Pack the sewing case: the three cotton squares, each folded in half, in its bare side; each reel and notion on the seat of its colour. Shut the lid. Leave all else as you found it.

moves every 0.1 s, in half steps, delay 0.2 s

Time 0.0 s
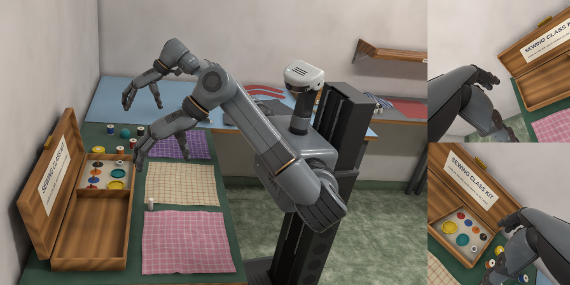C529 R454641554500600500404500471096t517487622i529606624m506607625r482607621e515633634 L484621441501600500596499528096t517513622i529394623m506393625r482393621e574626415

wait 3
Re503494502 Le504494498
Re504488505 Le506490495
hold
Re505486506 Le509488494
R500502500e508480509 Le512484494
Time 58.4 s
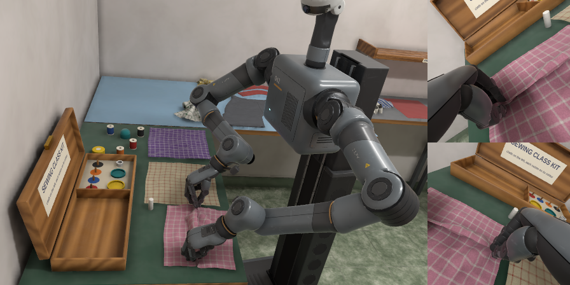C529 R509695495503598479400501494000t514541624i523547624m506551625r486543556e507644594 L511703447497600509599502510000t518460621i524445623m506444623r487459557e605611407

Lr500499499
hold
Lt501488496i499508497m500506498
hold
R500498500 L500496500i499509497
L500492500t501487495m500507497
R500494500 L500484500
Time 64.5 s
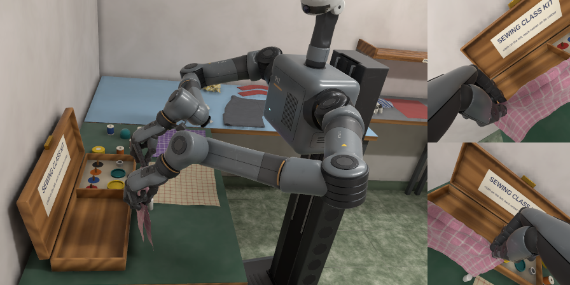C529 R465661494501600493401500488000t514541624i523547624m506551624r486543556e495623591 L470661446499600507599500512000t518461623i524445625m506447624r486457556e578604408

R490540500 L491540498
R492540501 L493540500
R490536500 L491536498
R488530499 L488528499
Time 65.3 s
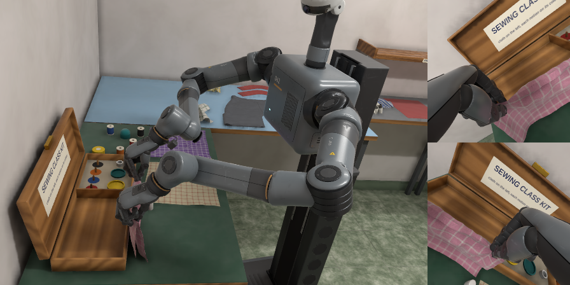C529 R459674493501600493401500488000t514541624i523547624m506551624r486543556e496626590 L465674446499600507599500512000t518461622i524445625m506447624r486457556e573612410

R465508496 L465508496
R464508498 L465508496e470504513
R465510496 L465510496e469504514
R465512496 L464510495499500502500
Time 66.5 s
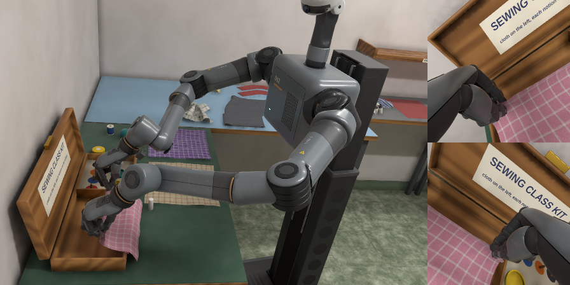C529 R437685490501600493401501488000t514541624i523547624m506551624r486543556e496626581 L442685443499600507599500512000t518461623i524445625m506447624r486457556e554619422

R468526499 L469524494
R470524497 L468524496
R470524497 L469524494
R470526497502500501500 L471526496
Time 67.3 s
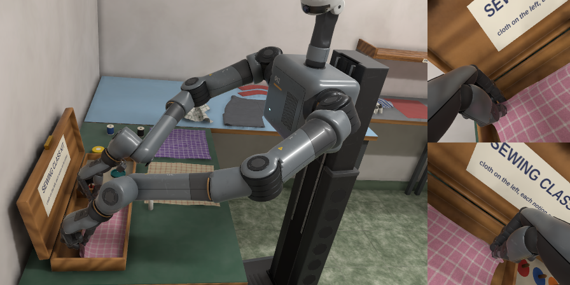C529 R424696489501600494401501488000t514541624i523547624m506551624r486543556e498629569 L430696441499600508599500512000t518461623i524445625m506447624r486457556e541624436

R487512500 L488512499
R490512500 L490510497
R493510500 L494508498
R496506499 L496506499
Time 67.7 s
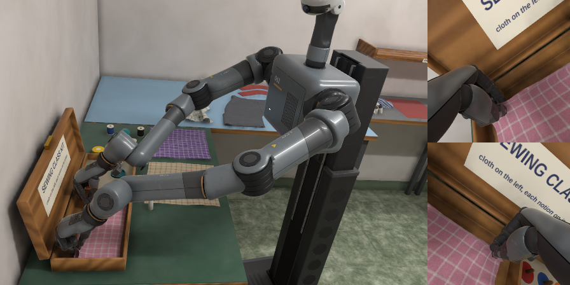C529 R421699488501600494401500488000t514541624i523547624m506551624r486543556e500629565 L427699441499600508599500512000t518461623i524445625m506447624r486457556e538625442

hold
L498500499
hold
Lm500507497
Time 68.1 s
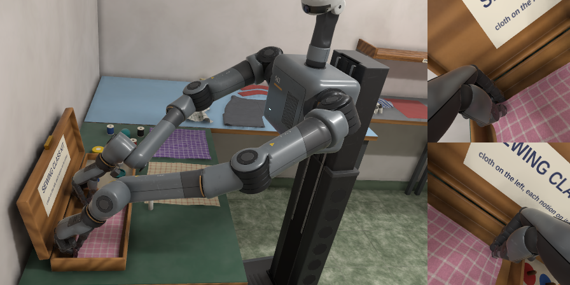C529 R421699488501600494401500488000t514541624i523547624m506551624r486543556e500629564 L426699441499600507599500512000t518461623i524445625m506447623r486457556e537625443

Ri499491496
R502502501t504516494i500497499m500496497r500499502 L501500498t500490496i499507497m500503498r500501502
R503502502t503500498i501509502m500505499r500499505 L503500500t500501499i500497499m500494500r500501505
R504502501t502490499i501516502m500511500r500497508 L506500499t499509501i501491500m500489501r500502509
R506502502t502487499i501516501m500512500r500499506 L507500500498502499500t499511501i501490500m500488501r500502508
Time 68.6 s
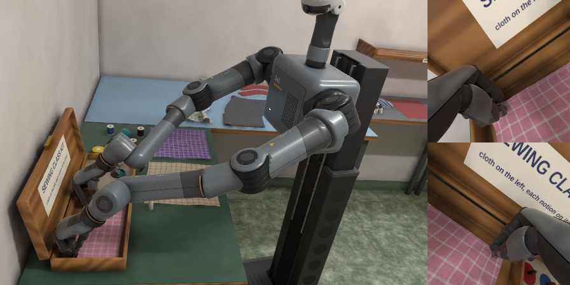C529 R421699488501600494401500488000t515541624i524549624m506553624r487542558e500630564 L426699441499600507599500512000t518461622i524445625m506447623r487458558e537625443

R506500502498500499500t501489500i501514500m500512501r500499505 L507500500m500489502r500501505
R502500501t500495500i501506498m500510501r500500503 L503502502t500504501i500497500m500491502r500500502
R500496500i500501499m500508502 L502498501m500493501r500500501
R500490500m500508502 L502492501m500494501
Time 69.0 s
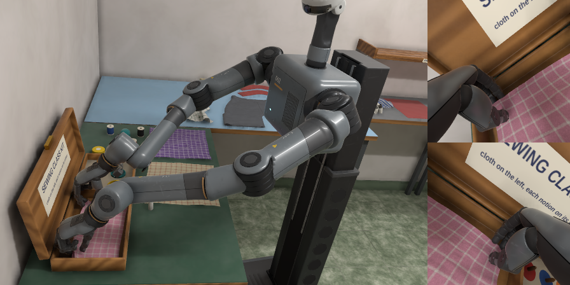C529 R423699489501600493401500488018t517529623i525565625m506562623r487541565e500630566 L428699441499600506599500512018t517471623i525435625m506437624r487460566e539625440

R500484500500500500500 L502484501t500499500
R500478500e490486510 L500480503
R503472500m500501500 L502474501m500502500
R506468499m500497500 L505468504m500504500e506480479
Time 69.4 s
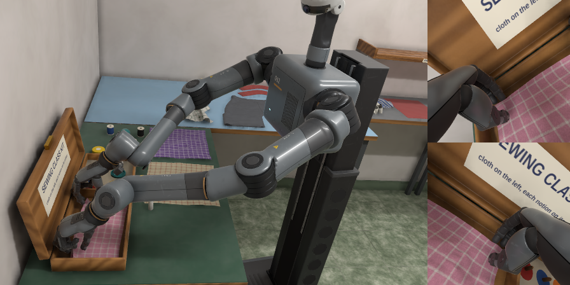C529 R423696489501600493401500488021t517529623i525564625m506569625r487541566e499629568 L428696441499600506599500511021t517471624i525435625m506431625r487460567e540624438

R506464499m500495499 L508464503
R508462499t500496500i500505500m500500499 L509462502t500503500i500497500m500499500
R514462501t500494500i501506500m500503500 L514462501t500506500i501495500m500495500
R524462501 L524462501
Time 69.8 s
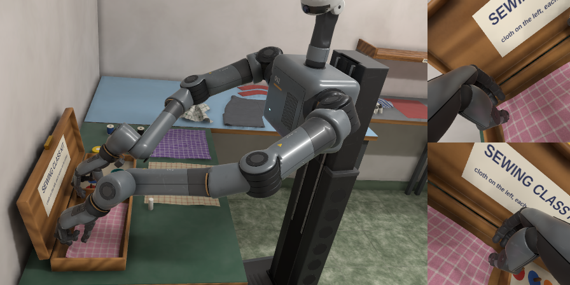C529 R424689489501600493401500488020t517529623i525565625m506566624r487541566e497626572 L430689441499600506599500511020t517471624i525435625m506435625r487460567e542620433

R535462504 L536462502
R542462504 L544464505
R546466505e493490532 L547466508
R547472508t500497500i500503500m500503500e495490534 L546472509t500502500i500498500m500499500
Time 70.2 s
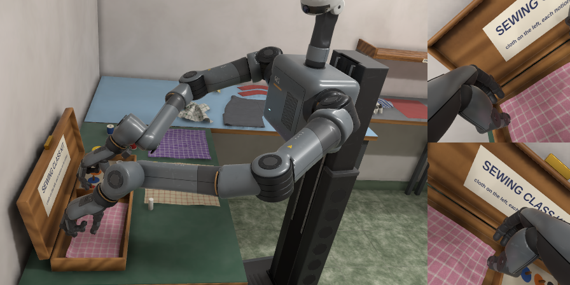C529 R431681489501600493401500488030t517524623i526570625m506570625r487541566e495625578 L437681442499600506599500512029t517476624i526430625m506430625r487460567e549617425

R548478513t500492500i501508500m500509500e498496533 L548478513501500498500t500507500i501493500m500493500
R550482517t500487500i501513500m500514500e501500536 L550482517t500513500i501488500m500488500
R554484521t500488500i501512500m500512500e502502537 L554486521t500513500i501487500m500487500
R558486523e504502538 L556484525
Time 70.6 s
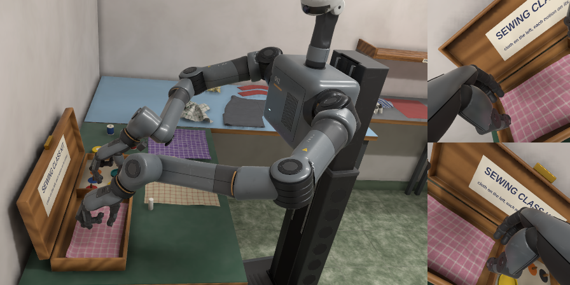C529 R441675492501600493401500488045t517517623i526578625m506578625r487541566e495623586 L447675444499600506599500512042t517482624i526424625m506423625r487460567e558614418

R553486522e505502536 L554488525
R547490520e504502531 L546490522t500502500
R535494516 L535494516501500498500
R522496511 L524496511
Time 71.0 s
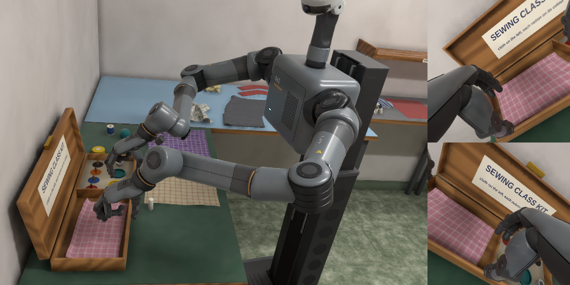C529 R453673497501600493401500488059t516509623i527585625m506585625r487541566e496624594 L459673449499600506599500512059t517491624i527415625m506415625r487460567e566612413

R512498504 L511498506
hold
R500500500
L500500500
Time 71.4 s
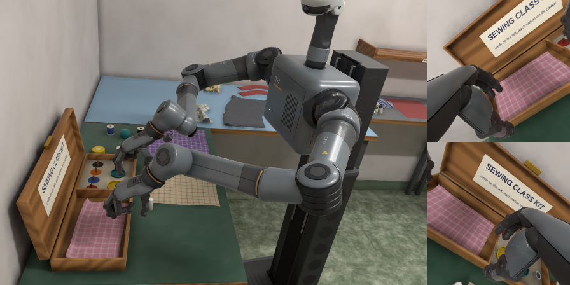C529 R456672499501600493401500488059t516509623i527585625m506585625r487541566e496624596 L462672451499600507599500512060t517492624i527415625m506415625r487460567e568612412

R498500499 L500500500
R495502496 L497502498
R490506493498500499500 L491506496503500500500e493496502
R484512488497500498500 L484512495504500498500
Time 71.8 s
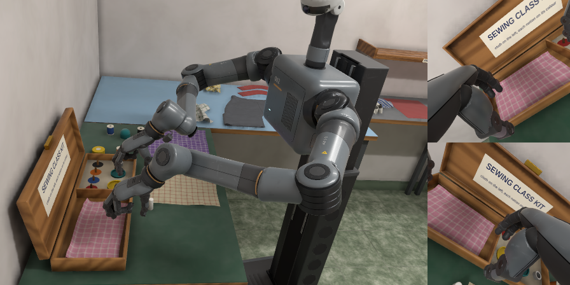C529 R456672498501600493401500488059t516509623i527585625m506585625r487541566e496624595 L462672451500600507599500512060t517492624i527415625m506415625r487460567e568612412

R478516483495500496500 L475516494504500498500
R471520478494500495500 L472520491505500496500
R468522476494500495500 L467522488505498496500
R468524473495500494500 L466524489507498498500
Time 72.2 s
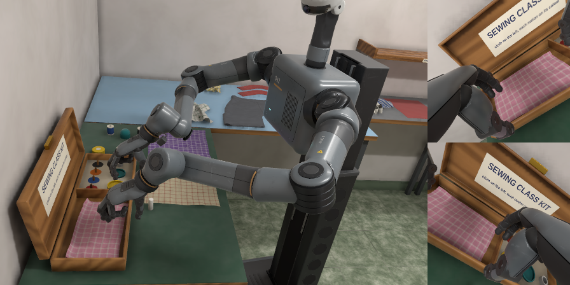C529 R451675495504599490401503488060t516509623i527585625m506585625r487541566e496625592 L457675449502599510599497512060t517492624i527415625m506415625r487460567e564613414

R469526474495502494500 L468526489508500496500
R470526477495502496500 L468526489506500495500
R473526480495500496500 L472526491505500496500
R479524484495500496500 L480524493504500498500
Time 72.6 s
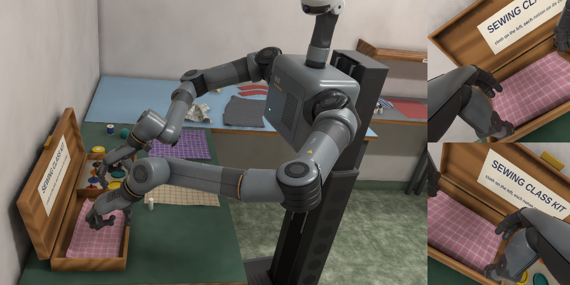C529 R444681489508599486401507489060t516509623i527585625m506585625r487541566e496627585 L450681447505599516599493512060t517492624i527415625m506415625r487460567e558616418

R486522489495500496500 L486522495504498498500
R492522494 L491522496
R498522496497500498500e502504494 L494522498503500500500
R498524499e502504497 L498524499501500498500
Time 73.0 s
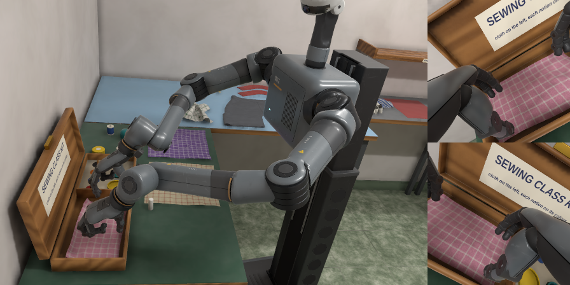C529 R441686486511598484401509488060t516509623i527585625m506585625r487541566e497629581 L446686446507598519599491512060t517492624i527415625m506415625r487460567e554618422

R496524499498500499500e504506495 L498524499501500498500
R497524498498500499500 L497524500503500500500
R498524499497500498500 L498524499503500500500
R498524499 L500524500501500498500
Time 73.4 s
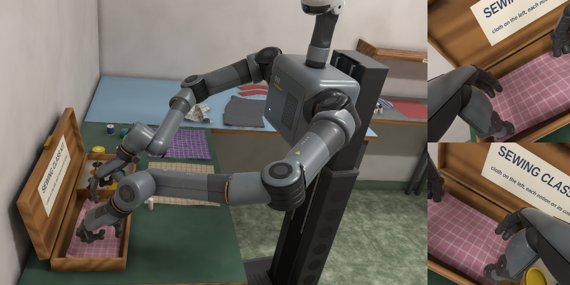C529 R440691485513598482401511488060t516509623i527585625m506585625r487541566e498630579 L445691446508598520599490512060t517492624i527415625m506415625r487460567e553621423

R498522499 L498522499501500498500
R500518500498502499500 L497518500501500498500
R500514500 L497514500
R500510500 L499510502
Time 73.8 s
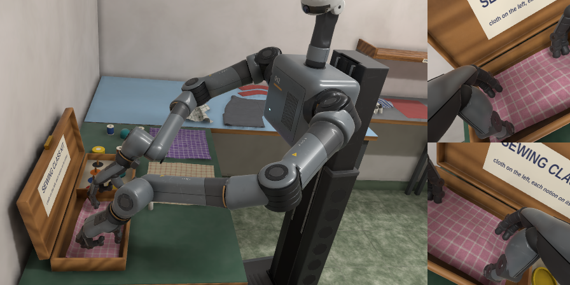C529 R440696485514597481401512488060t516509623i527585625m506585625r487541566e499632578 L445696446509597522599488512060t517492624i527415625m506415625r487460567e551623425

R500508500 L501506498
hold
hold
L500500500
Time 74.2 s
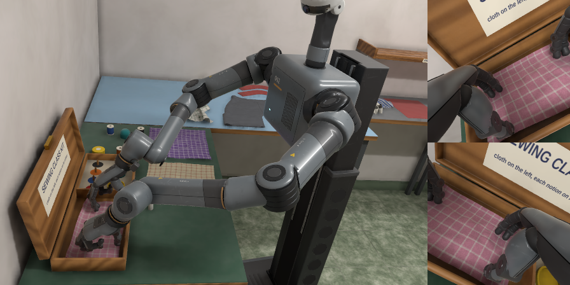C529 R440698485514597480401512488060t516509623i527585625m506585625r487541566e499633578 L445698446509597522599488512060t517492624i527415625m506415625r487460567e551623426

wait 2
R500500500 L502502501
R500502500
R501504498 L500504500
R500504500
R497502500 L497502500
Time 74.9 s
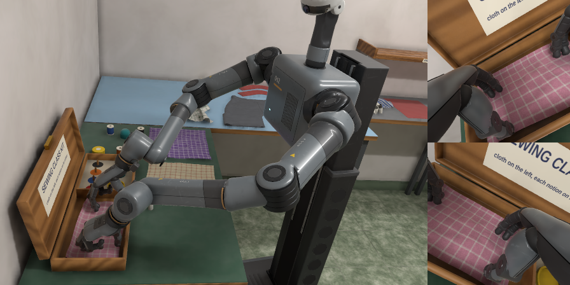C529 R440698485514597480401512489060t516509623i527585625m506585625r487541566e499633577 L445698446509597522599488512060t517492624i527415625m506415625r487460567e551624426

R493500500 L493500500
R491498498 L490500500
R491498498 L490500500
R493500500 L491500498
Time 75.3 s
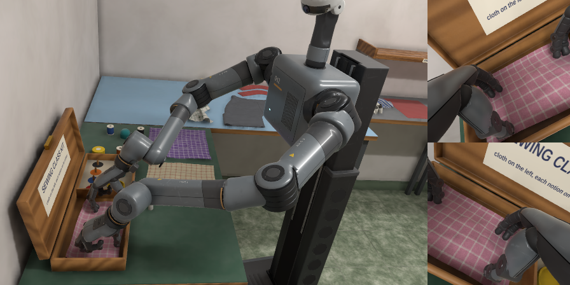C529 R439699485514597480401512489060t516509623i527585625m506585625r487541566e499633577 L444699446509597522599488512060t517492624i527415625m506415625r487460567e550624427

R493500500 L491498498
R491498498 L493498500
R491498498 L493498500
L496500499
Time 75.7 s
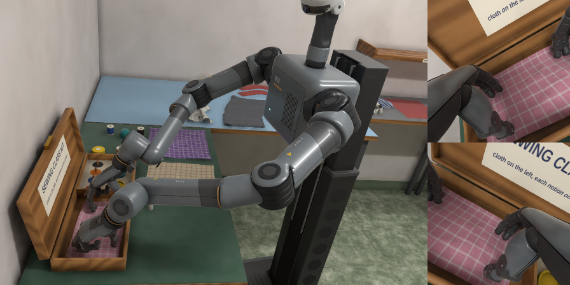C529 R437699485514597480401512489060t516509623i527585625m506585625r487541566e499633575 L442699446509597522599488512060t517492624i527415625m506415625r487460567e548624429

hold
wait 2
R500502500 L500502500
R500504500 L500504500
R500504500 L502506501
